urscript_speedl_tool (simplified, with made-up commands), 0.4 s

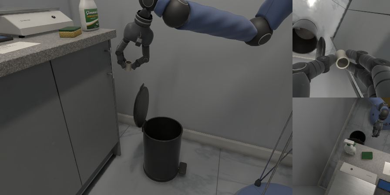R -72 245 751, -32 91 26, -94 -33 -3, 19, tips 0 -22 176, 15 19 178, -15 19 178. Camera 1060, 0 48 88, 100 0 0

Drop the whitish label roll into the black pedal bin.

speedl(in_tool([-0.040, -0.174, 0.157, 0.06, -0.02, -0.09]), a=5)
rq_move(248)
set_thumb([0.000, 0.000, 0.000])
set_index([0.000, 0.000, 0.000])
set_middle([0.000, 0.000, 0.000])
